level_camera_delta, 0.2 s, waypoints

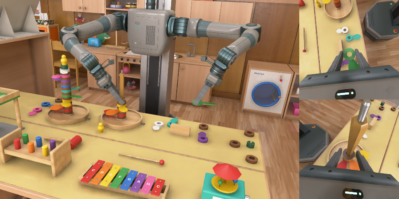R -127 516 1278, 61 79 7, 11 0 -99, 59. L 260 467 1191, -40 91 14, 33 0 95, 49. Base. Camera 639, 2 37 93, 100 -4 0

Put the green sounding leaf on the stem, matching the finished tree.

R496495500500500500505 L432447516501504501490 B500500500
